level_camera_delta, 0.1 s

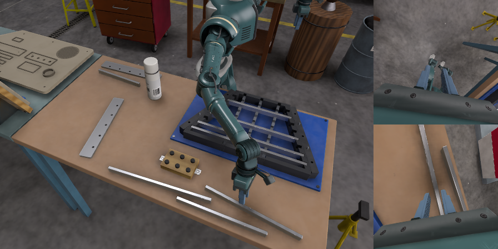R 202 873 416, 5 95 -31, -50 -24 -83, 28. L 603 727 1355, 0 100 1, -9 0 -100, 28. Base. Camera 936, 0 75 66, 100 0 0

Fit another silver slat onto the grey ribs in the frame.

R502516495 L500500500 B500500500
